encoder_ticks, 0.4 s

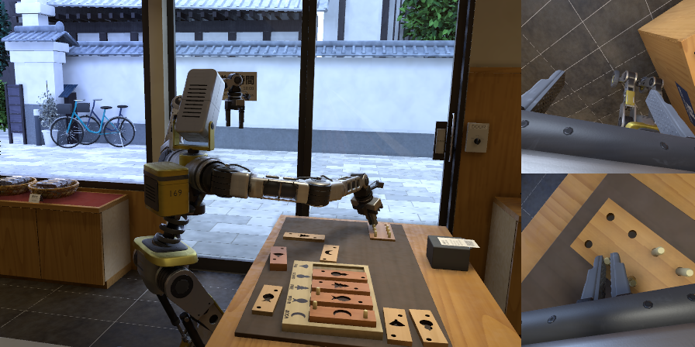R joints 83 40 -84 61 -104 59 16, 673 -299 882, 52 7 -85, 13 -99 0, 9. L joints -26 142 40 59 130 -113 7, 432 377 1220, 0 0 -100, 0 -100 0, 110. Torso joints 341. Base. Camera -669 -1504 1403, 55 82 -19, 83 -55 2
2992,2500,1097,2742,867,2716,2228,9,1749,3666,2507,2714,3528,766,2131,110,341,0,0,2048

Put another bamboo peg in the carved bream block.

3008,2502,1102,2746,871,2735,2227,0,1750,3665,2507,2715,3528,766,2131,110,341,0,0,2048
